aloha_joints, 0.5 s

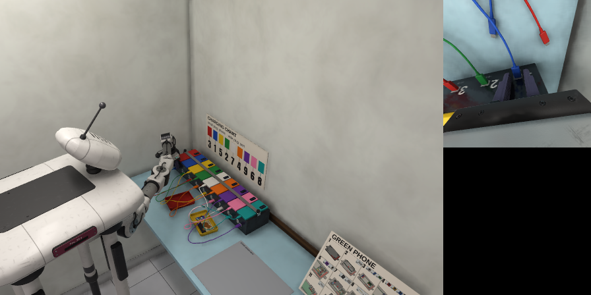R joints -22 86 -79 30 67 -85 62, 866 416 57, 23 -4 -97, 17 98 0, 27. Torso joints 606. Base. Camera -247 -981 1297, 63 57 -53, 68 -73 3
[-0.378, 1.502, -1.379, 0.526, 1.163, -1.490, 1.075, 0.24, 0.606, 0.000, 0.000, 0.000]

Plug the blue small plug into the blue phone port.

[-0.158, 1.507, -1.468, 1.092, 1.130, -1.640, 1.589, 0.22, 0.606, 0.000, 0.000, 0.000]
